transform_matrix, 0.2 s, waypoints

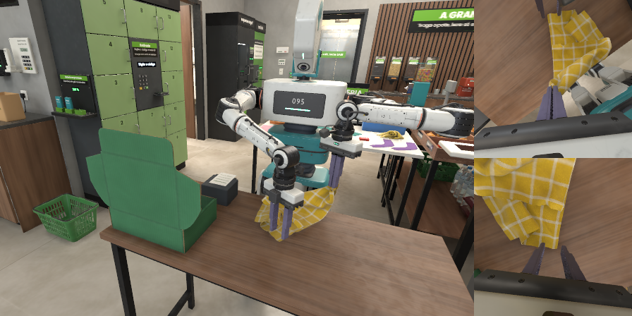R 494 51 33, 0 0 -100, 48 88 0, 42. L 305 185 152, 0 0 -100, -48 -88 0, 2. Base. Camera 1186 205 558, -85 -38 -36, -42 91 2
right matrix: -0.876 0.483 -0.001 0.494 0.483 0.876 0.001 0.051 0.002 0.001 -1.000 0.033; gripper: 0.042
left matrix: 0.877 -0.480 0.003 0.305 -0.480 -0.877 -0.002 0.185 0.003 0.000 -1.000 0.152; gripper: 0.002
base: 0.000 0.000 0.000

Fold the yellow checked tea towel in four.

right matrix: -0.880 0.475 -0.001 0.493 0.475 0.880 0.001 0.052 0.002 0.001 -1.000 0.022
left matrix: 0.877 -0.481 0.002 0.305 -0.481 -0.877 -0.002 0.185 0.003 0.000 -1.000 0.151
